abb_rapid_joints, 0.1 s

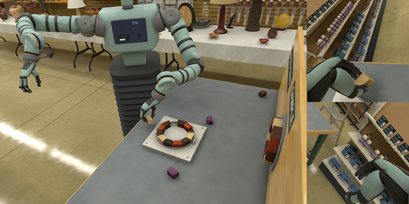R joints 33 101 -32 120 86 -76 88, 428 -428 242, 0 0 -100, 92 -39 0, 41, tips 12 12 104, 17 66 105, 4 67 105. L joints 36 27 -33 92 81 -83 -2, 472 74 53, 0 1 -100, -40 92 1, 20, tips 13 -24 104, 18 -55 105, 4 -56 105. Torso joints 354. Base. Camera 1260 124 676, -83 -2 -56, 2 100 -8
T_ROB_R: MoveAbsJ [32.6,100.7,-32.4,120.3,86.0,-75.5,87.8], vmax, fine, tool0;
T_ROB_R: g_MoveTo 41.4;
T_ROB_R: Set_thumb [12.4,12.2,104.2];
T_ROB_R: Set_index [17.2,65.9,105.1];
T_ROB_R: Set_middle [3.8,66.5,104.9];
T_ROB_L: MoveAbsJ [35.8,27.3,-33.1,92.1,81.2,-83.3,-1.7], vmax, fine, tool0;
T_ROB_L: g_MoveTo 19.7;
T_ROB_L: Set_thumb [12.6,-23.5,104.1];
T_ROB_L: Set_index [18.3,-55.4,105.0];
T_ROB_L: Set_middle [3.5,-56.1,105.0];
Set_torso [353.6];
Set_base [0.0,0.0,0.0];

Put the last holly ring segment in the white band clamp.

T_ROB_R: Set_thumb [12.5,12.3,104.2];
T_ROB_R: Set_middle [3.8,66.6,104.8];
T_ROB_L: MoveAbsJ [32.9,30.0,-29.4,100.2,73.3,-86.0,17.7], vmax, fine, tool0;
T_ROB_L: g_MoveTo 4.7;
T_ROB_L: Set_thumb [14.4,-42.0,97.3];
T_ROB_L: Set_index [17.5,-42.3,100.9];
T_ROB_L: Set_middle [3.7,-48.9,103.0];
Set_base [0.1,-0.1,0.0];
